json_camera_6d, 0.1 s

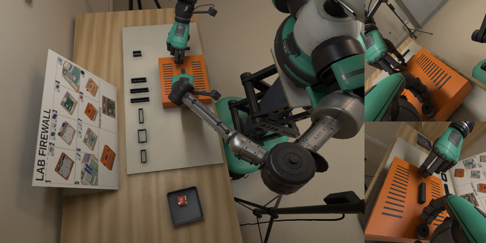R -4 -270 932, -4 38 93, -25 89 -38, 36, tips 14 21 124, 24 72 126, 6 72 125, -10 41 65, -21 39 60. L 17 -100 862, -3 39 92, -10 91 -39, 36, tips 15 -22 124, 24 -73 125, 7 -72 125, -10 -40 66, -21 -40 58. Base. Camera 850, 4 -38 -92
{"right": {"position": [-0.004, -0.270, 0.932], "rotation": [0.967, 0.250, -0.058, -0.253, 0.892, -0.375], "gripper": 0.036, "thumb": [0.014, 0.021, 0.124], "index": [0.024, 0.072, 0.126], "middle": [0.006, 0.072, 0.125], "ring": [-0.010, 0.041, 0.065], "little": [-0.021, 0.039, 0.060]}, "left": {"position": [0.017, -0.100, 0.862], "rotation": [0.994, 0.107, -0.014, -0.104, 0.914, -0.392], "gripper": 0.036, "thumb": [0.015, -0.022, 0.124], "index": [0.024, -0.073, 0.125], "middle": [0.007, -0.072, 0.125], "ring": [-0.010, -0.040, 0.066], "little": [-0.021, -0.040, 0.058]}, "base": [0.000, 0.000, 0.000]}

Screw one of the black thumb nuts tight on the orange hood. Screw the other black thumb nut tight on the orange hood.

{"right": {"position": [-0.004, -0.270, 0.932], "rotation": [0.995, -0.061, 0.073, 0.084, 0.923, -0.375], "gripper": 0.036, "thumb": [0.014, 0.021, 0.124], "index": [0.024, 0.073, 0.125], "middle": [0.006, 0.073, 0.125], "ring": [-0.010, 0.040, 0.066], "little": [-0.021, 0.039, 0.060]}, "left": {"position": [0.017, -0.100, 0.862], "rotation": [0.973, -0.198, 0.121, 0.230, 0.900, -0.370], "gripper": 0.036, "thumb": [0.015, -0.022, 0.125], "index": [0.024, -0.072, 0.125], "middle": [0.007, -0.072, 0.125], "ring": [-0.010, -0.040, 0.066], "little": [-0.021, -0.040, 0.058]}, "base": [0.000, 0.000, 0.000]}
